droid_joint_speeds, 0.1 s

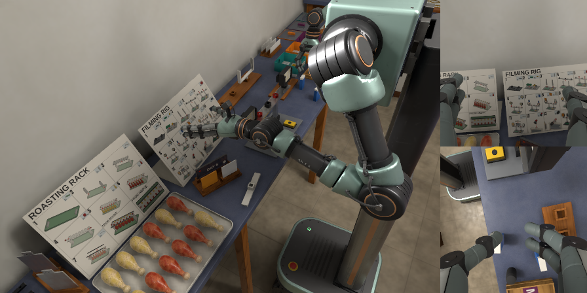R joints -22 67 99 78 -68 13, 352 -460 189, 3 24 -97, 98 -17 -2, 29, tips 0 -23 145, 12 22 146, -12 23 146. L joints -36 10 139 0 -23 92, 452 237 383, 98 -7 -18, -10 -99 -11, 126, tips 0 75 145, 12 -74 147, -12 -74 147. Torso joints 930. Base. Camera -44 828 1000, 43 -58 -69, -86 -51 -11

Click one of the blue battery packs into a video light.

[-0.23, -0.24, -0.48, 0.09, 0.32, -0.57, 0.77, 0.000, 0.000, 0.000, 0.000, 0.000, 0.000, 0.000, 0.000, 0.000, 0.00, 0.01, 0.00, -0.01, 0.00, 0.01, 0.00, 0.000, 0.000, 0.000, 0.000, 0.000, 0.000, 0.000, 0.000, 0.000, -0.001, 0.000, 0.000, 0.00]
